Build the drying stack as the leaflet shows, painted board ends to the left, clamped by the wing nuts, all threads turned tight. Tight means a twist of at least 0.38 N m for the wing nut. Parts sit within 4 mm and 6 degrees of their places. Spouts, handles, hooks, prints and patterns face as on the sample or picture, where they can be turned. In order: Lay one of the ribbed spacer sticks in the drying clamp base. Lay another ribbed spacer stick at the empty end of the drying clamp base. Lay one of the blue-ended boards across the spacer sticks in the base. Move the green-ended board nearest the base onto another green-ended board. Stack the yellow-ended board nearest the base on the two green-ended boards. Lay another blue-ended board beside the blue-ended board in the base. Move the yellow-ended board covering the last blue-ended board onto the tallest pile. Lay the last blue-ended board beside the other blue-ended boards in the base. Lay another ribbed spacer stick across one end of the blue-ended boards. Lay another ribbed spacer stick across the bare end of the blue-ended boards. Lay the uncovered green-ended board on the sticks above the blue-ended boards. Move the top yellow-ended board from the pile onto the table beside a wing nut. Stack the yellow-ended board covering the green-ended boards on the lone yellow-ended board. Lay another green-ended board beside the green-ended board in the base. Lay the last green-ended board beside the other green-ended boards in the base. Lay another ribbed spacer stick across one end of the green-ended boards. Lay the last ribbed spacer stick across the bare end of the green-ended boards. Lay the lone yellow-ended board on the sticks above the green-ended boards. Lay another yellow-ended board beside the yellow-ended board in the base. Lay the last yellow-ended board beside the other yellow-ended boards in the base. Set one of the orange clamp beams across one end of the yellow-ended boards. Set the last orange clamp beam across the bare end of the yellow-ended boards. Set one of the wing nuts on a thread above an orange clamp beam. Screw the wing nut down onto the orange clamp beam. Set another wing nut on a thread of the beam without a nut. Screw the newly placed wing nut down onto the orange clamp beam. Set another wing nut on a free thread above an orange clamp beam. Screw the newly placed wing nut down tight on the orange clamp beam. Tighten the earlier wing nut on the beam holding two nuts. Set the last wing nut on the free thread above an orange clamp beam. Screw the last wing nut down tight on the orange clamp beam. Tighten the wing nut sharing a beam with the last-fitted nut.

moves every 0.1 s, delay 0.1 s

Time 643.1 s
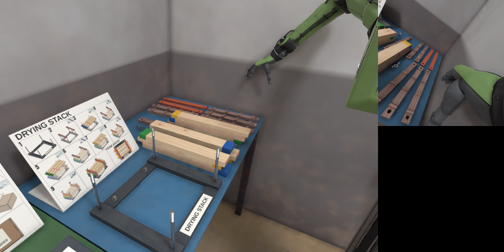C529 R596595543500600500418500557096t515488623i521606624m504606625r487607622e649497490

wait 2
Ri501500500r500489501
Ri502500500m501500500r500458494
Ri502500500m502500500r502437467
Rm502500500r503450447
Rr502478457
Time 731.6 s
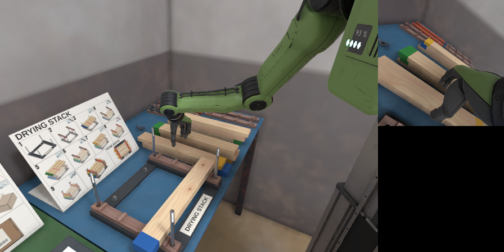C529 R492631449496600494547507588065t515507625i524587626m506587626r490540566e554566418

R500516499i500501500m500501500r500500501
R500515500499500501500t500497500r500500501
R500513500499500501500i500501500
R500511500m500501500
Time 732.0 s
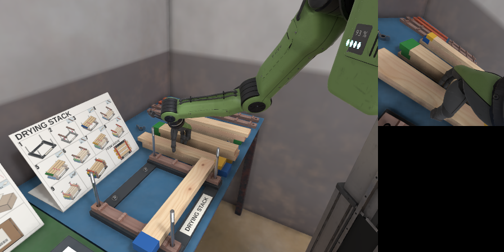C529 R492638449495600492547509588064t515507625i524587626m506586625r490540566e553567416

R500506500499500500500
hold
R500501500
hold
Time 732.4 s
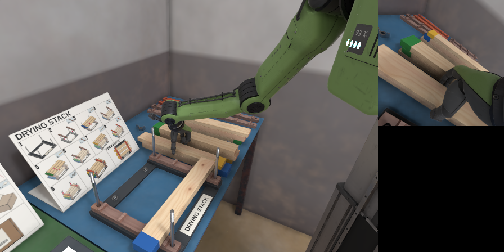C529 R492640449495599491547510588065t515507625i524587626m506587625r490540566e552567416

hold
hold
Rt500504500i500496500m500495500
hold
Ri500496500m500495500
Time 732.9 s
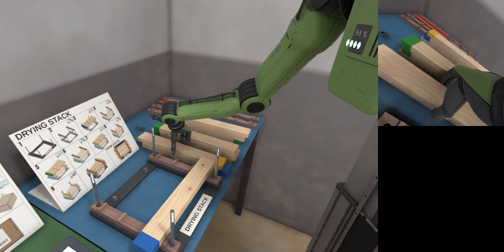C529 R492641449495599491547510588062t515509625i524585626m506585625r490540566e552567416

Rt500504500i500496500m500501500
Ri500495500
Rt500499500
Rt500508499m500494499r500500499
Rt501519497i499492499m500488498r500500497
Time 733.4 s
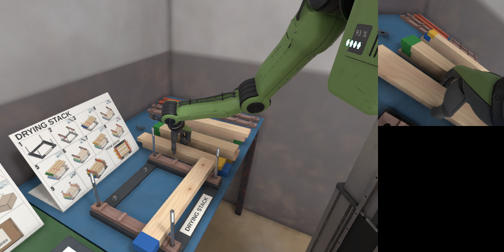C529 R492641449495599491547510588057t515511625i524582626m506585625r490540566e552567416

Rt502529495i499488498m500485497
Rt502526495i499487498r500500497
Rt502528494i499484498m500485497r500500497
hold
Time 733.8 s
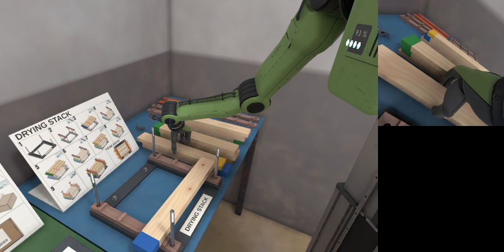C529 R492641449495599491547510588053t515513624i524581625m506581625r490540562e552567415

Rr500500497
hold
Rm499486497r500501497
R500495499501500500500
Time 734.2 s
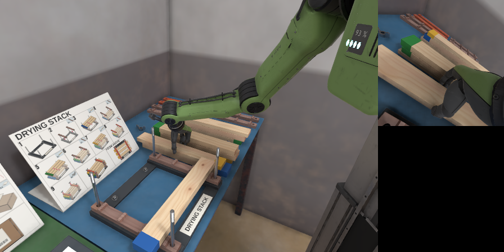C529 R492641449495599491547510588052t515513624i524580625m507581625r490540559e552567416

R500487499
R499475499503500499500r500501498
R499463499504500499500
R498456500504500498500
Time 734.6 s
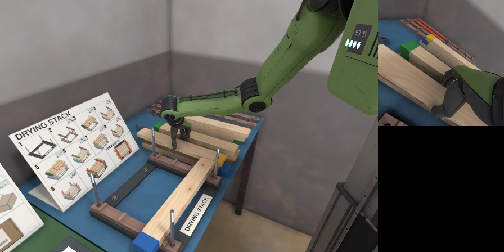C529 R492635449496600493547508588052t515513624i524581625m506581625r490541557e554567417

R497455501504499498500r500501499
R493456504503497498500
R490457506503495497500
R486458509502494498500
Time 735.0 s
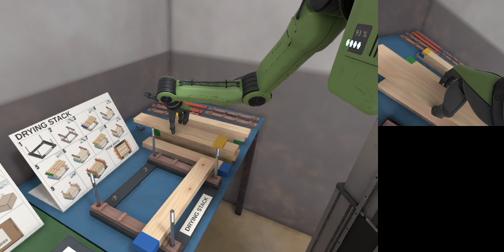C529 R491617450498600499545502589052t515513624i524581625m506581625r490543555e554564422

R482460510502492499500
R483465510501493500500
R487471508502496501500
R493481505502499502500
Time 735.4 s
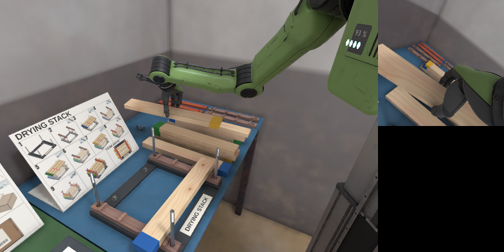C529 R484598455500600502536499593052t515513624i524581625m506581625r490543555e549559427

R497492502
hold
R500499500
hold
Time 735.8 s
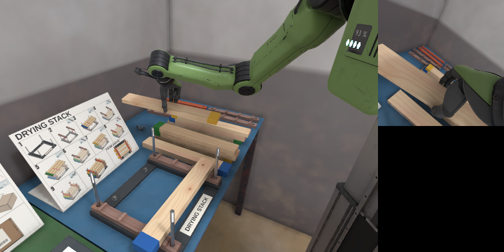C529 R482595456498600503535498594052t515513624i524581625m506581625r490543555e548557428

B496500495
B486500481
R502499500 B474501466
B470501458
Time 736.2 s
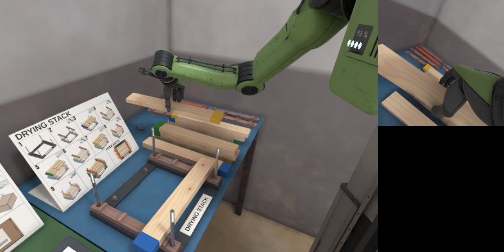C529 R488596460499600503538497592052t515513624i524581625m506581625r490543555e552557429

B476501467
B488500485
hold
hold
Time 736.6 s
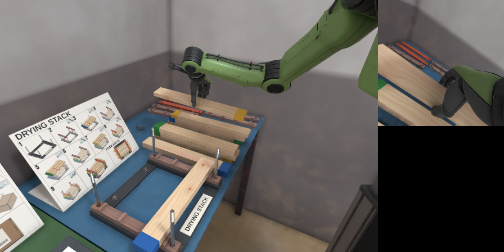C529 R511595469498600503546498589052t515513624i524581625m506581625r490543555e571557433

hold
hold
hold
hold
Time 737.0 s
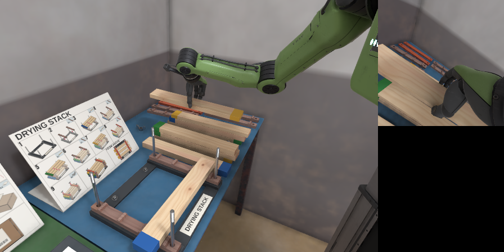C529 R507595468499600503545498589052t515513624i524581625m506581625r490543555e570557433

hold
hold
hold
R501513500498501500500
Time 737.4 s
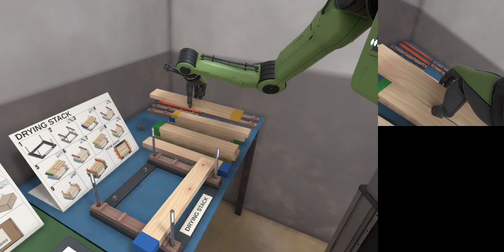C529 R507595468499600503545498589052t515513624i524581625m506581625r490543555e570557433

R499529501496501500500
R497542500495501500500
R497548499495501501500
R500550499495501501500
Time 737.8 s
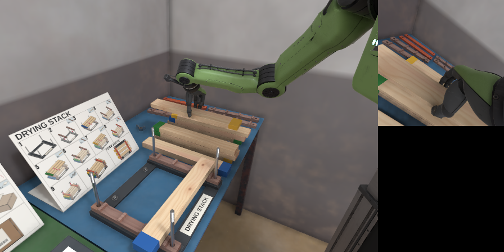C529 R507609468499600497546503589052t515513624i524581625m506581625r490543555e569559430

R502546498496501501500
R502533498497500502500
R501521499
R501515500499500501500
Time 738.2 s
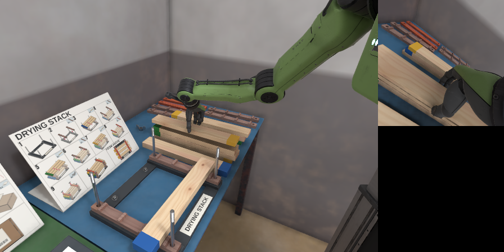C529 R507627467497600492547509588052t515513624i524581625m506581625r490543555e566562425

R500513500499500501500
R500507500
hold
hold
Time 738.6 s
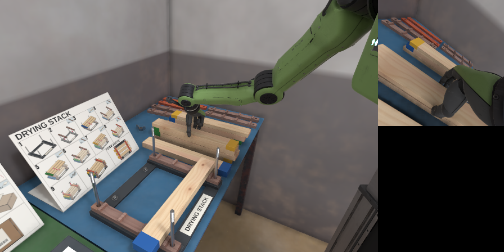C529 R507631467496599490547510588052t515513624i524581625m506581625r490543555e565562423

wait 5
R499500499t500514498i499492499m500493498
Rt499500500i500499500m500499500
Rt500499500i500502500m500502500
Rt500498500i500503500m500503500
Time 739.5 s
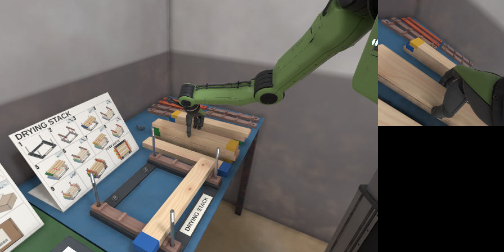C529 R507631467496599490547510588055t515511624i524581625m506581625r490543555e565562423

Rt500498500i500504500m500504500
Rt500494500i500505500m500505500r500499503
Rt500495500i500503500m500503500r500498506
Rt500498500r500497506
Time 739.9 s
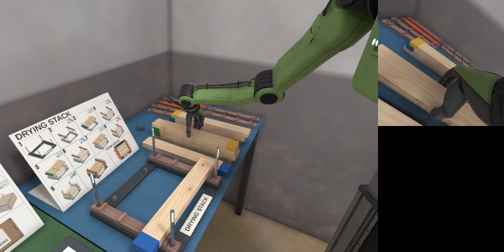C529 R507631467496599490547510588064t515507624i524586626m506586625r490542557e565562423

Rr500499506
Rr500500505
hold
Rr500500502
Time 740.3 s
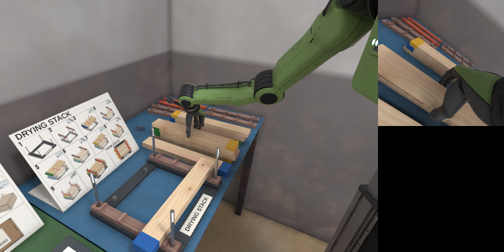C529 R507631467496599490547510588065t515506624i524587625m506587625r490540565e565562423

hold
R500495500
R500485500501500499500
R500476501503500499500
R500471504504499500500
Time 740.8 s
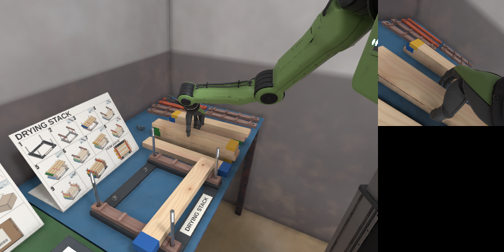C529 R507630467496600491547510588065t515507624i524587625m506587625r490540566e566562424

R502472508505498500500
R506475513506497500500
R510480519507495500500
R515485524508494500500
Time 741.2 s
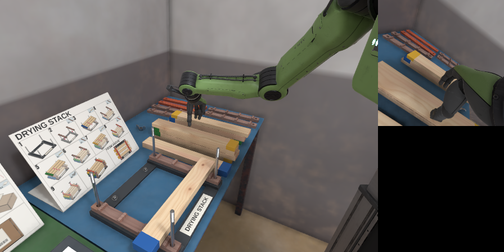C529 R508617471496600498544503590065t515507624i524587625m506587625r490540566e570561429

R520492530509491500500
R525499537510488499500
R527505542510486498500
R527509542509484498500
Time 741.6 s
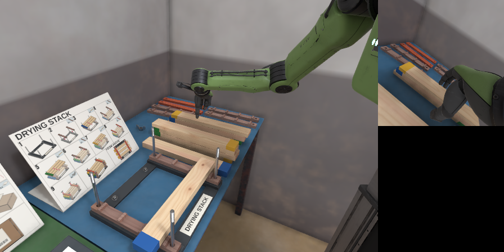C529 R515613482497599510534492594065t515507624i524587625m506587625r490540566e582557436

R527512539508483498500
R526514536506483498500
R525514532504483499500
R524514528503483499500
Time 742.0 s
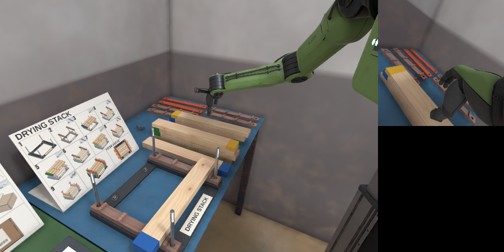C529 R529618501496598522508479597065t515507624i524587625m506587625r490540566e595550443

R524514524501483499500
R524513520500483499500
R525511517499483499500
R525510514498483499500
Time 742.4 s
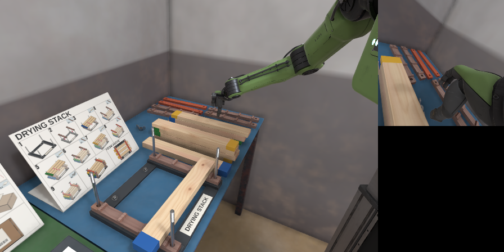C529 R539624512492597522482477596065t515507624i524587625m506587625r490540566e602544447

R526509511497483499500
R526508507497483500500
R527506504496484500500
R528504502496484500500
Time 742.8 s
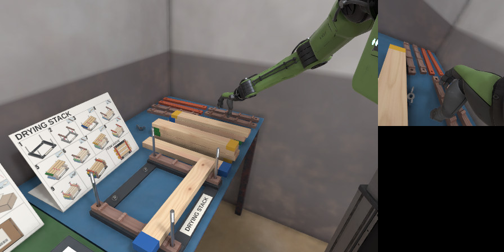C529 R549628516489598517461480590065t515507624i524587625m506587625r490540566e608539449

R530503499495484500500
R531502496494484500500
R532499493494484500500
R533497490494484501500
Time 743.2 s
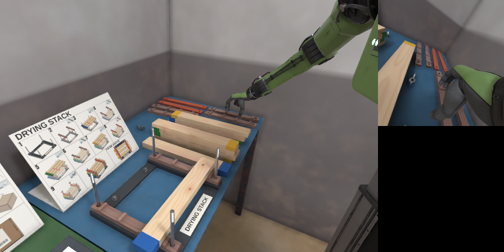C529 R563630516486599506438487577065t515507624i524587625m506587625r490540566e612536450

R534495488493484501500
R535492485493484501500
R536489483493484501500
R537487481493484502500
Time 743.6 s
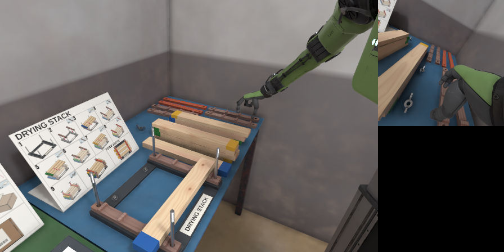C529 R578628510485599493421492561065t515507624i524587625m506587625r490540566e616534450

R539485479493484502500
R540483477493484503500
R541481474493484503500
R542479472493484504500
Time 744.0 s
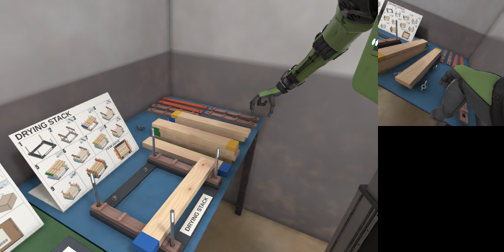C529 R594622501485597480409494541065t515507624i524587625m506587625r490540566e621532449

R542478472494485504500
R542479471495485505500
R538485472497487505500
R532493476500491505500
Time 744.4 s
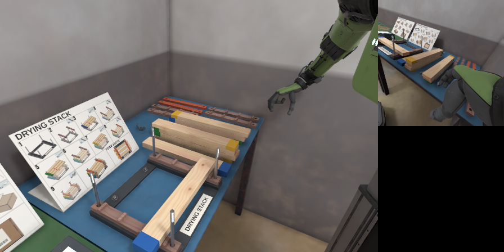C529 R613613489485594469402491520065t515507624i524587625m506587625r490540566e626531447

R523501482502494504500
R515509486504497502500
R509515490505500501500
R504518494505502501500
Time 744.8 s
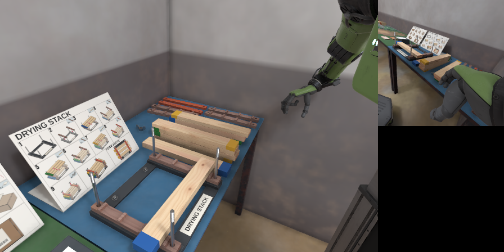C529 R623613481483594470402485510065t515507624i524587625m506587625r490540566e631533443

R501515496504502500500
R500508498
hold
hold
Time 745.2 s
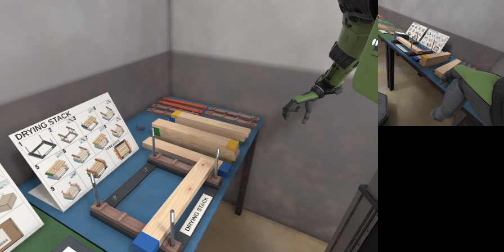C529 R624619479481595476402484511065t515507624i524587625m506587625r490540566e632537440

hold
B500500502
B500500508
B500500518
B500500528
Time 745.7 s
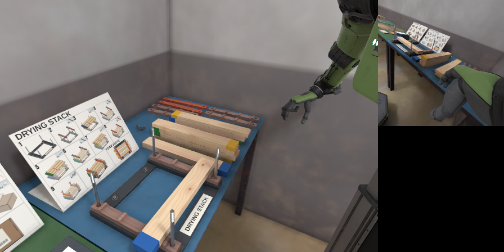C529 R623619479482595476402484510065t515507624i524587625m506587625r490540566e631537441

R498499500 B500500536
B500500544
R499500500 B500500552
B500500559
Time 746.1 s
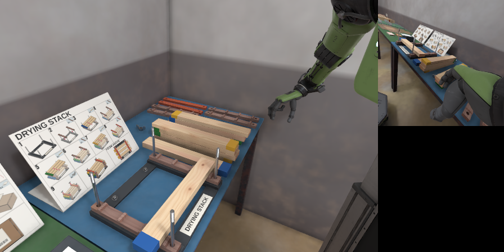C529 R605619480485595474401484498065t515507624i524587625m506587625r490540566e620536443

B500500564
B500500570
R499500499 B500500574
B500500578
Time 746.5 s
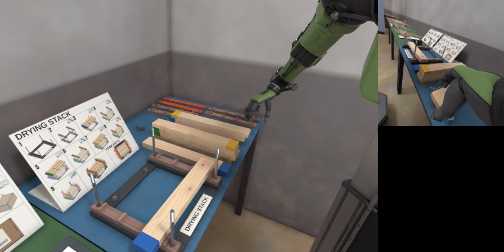C529 R577619477490595471404484479065t515507624i524587625m506587625r490540566e599536443

B501500581
R500499500 B501500582
B500500583
B500500582
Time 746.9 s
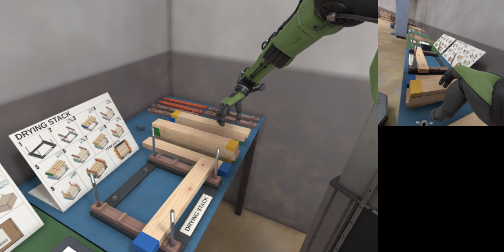C529 R543619466498595470412484456065t515507624i524587625m506587625r490540566e574536438

B500500580
B500500577
B500500574
B501500569
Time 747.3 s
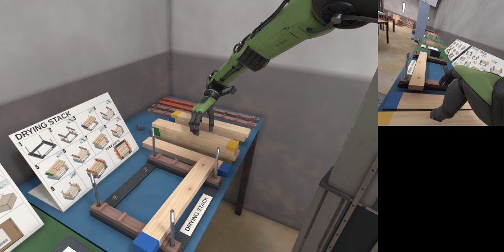C529 R514619447505595470424484437065t515507624i524587625m506587625r490540566e550536428

B501500563
R501500500 B500500556
B500500549
B500500541
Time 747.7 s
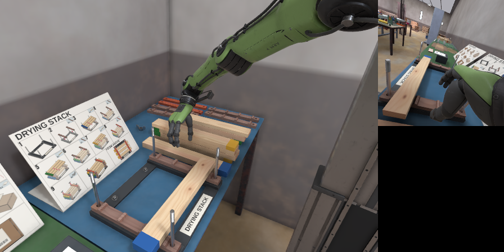C529 R495619428510595472437484424065t515507624i524587625m506587625r490540566e533536415

B500500533
B500500524
R501499501 B500500515
B500500506
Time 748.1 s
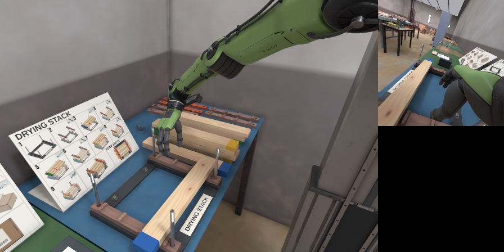C529 R487619418513595473444484418065t515507624i524587625m506587625r490540566e526536407

R501500501 B493500504
B481500508
B468499514
B456499518
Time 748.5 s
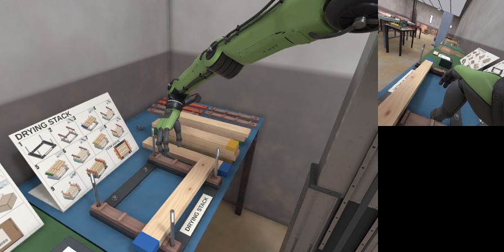C529 R488619419514595473446485417065t515507624i524587625m506587625r490540566e526536408

R502500503 B447499521
B440499524
R500500500 B437498528
B438498528
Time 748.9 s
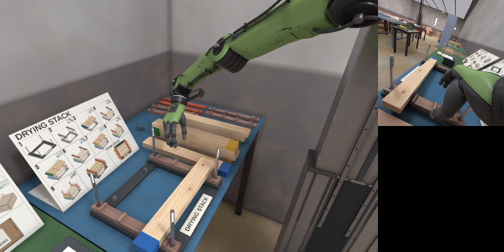C529 R494619432515595474452484414065t515507624i524587625m506587625r490540566e531536422

B442499526
B448499522
B457499520
B468499515
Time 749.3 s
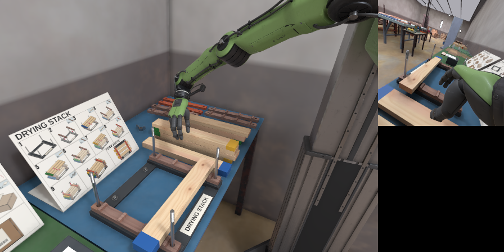C529 R498619445517595475459484410065t515507624i524587625m506587625r490540566e536536438

R500500498 B482500507
hold
hold
hold
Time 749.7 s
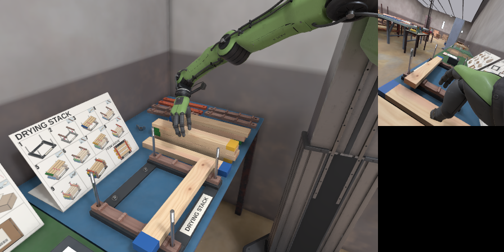C529 R499619449518595475461484409065t515507624i524587625m506587625r490540566e538537444

hold
hold
hold
hold
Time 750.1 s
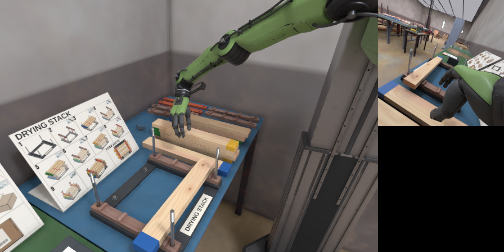C529 R499619448518595475461484409065t515507624i524587625m506587625r490540566e538536444

hold
R499508498504500500500t500498500i500502500m500502500
R498517498507500501500
R498524497510501503500m500502500
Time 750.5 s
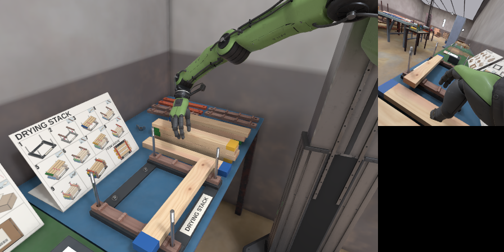C529 R498622448518596479461487409067t515506624i524588626m506588625r490540566e538536444

R500530496511502504500
R502535496511504506500
R503537497510505508500
R502530498507504508500
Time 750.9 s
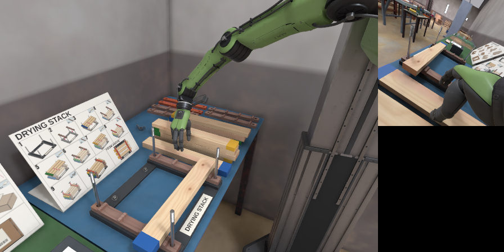C529 R498635447510599494458499409069t515505624i524589626m506589625r490540566e539534446

R501521499504503506500
R500516500502503505500
R501514500502502504500
R501509500501501503500
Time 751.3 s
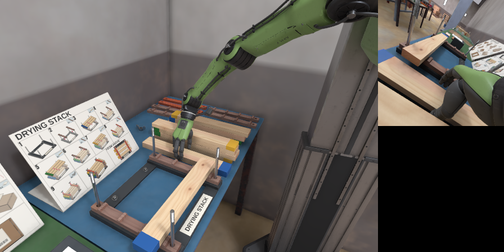C529 R498645446502600499453500412069t515505624i524589626m506589625r490540566e543540445

hold
hold
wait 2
Rt500505500i500495500m500495500
hold
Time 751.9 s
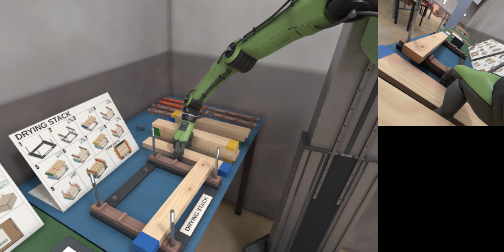C529 R498646446500600500453500412069t515505624i524589626m506589625r490540566e544543444

Rt500505500m500495500
Rt500504500i500495500m500495500
Rt500504500i500495500m500495500
Rt500504500i500495500m500495500
